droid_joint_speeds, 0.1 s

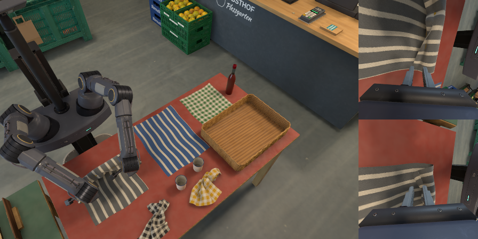R joints -7 67 6 60 -17 88 111, 503 -93 75, -51 0 -86, -86 -3 51, 22. L joints -2 67 14 60 -24 90 -66, 506 110 75, -51 0 -86, -86 1 51, 22. Torso joints 537. Base. Camera 1118 1 1216, -47 36 -80, 62 78 -1

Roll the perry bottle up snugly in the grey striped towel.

[-0.10, -0.52, 0.05, 0.67, -0.17, -0.60, -0.12, 0.80, 0.07, -0.57, 0.00, 0.68, -0.14, -0.55, 0.07, 0.80, -0.001, 0.000, 0.000, 0.00]
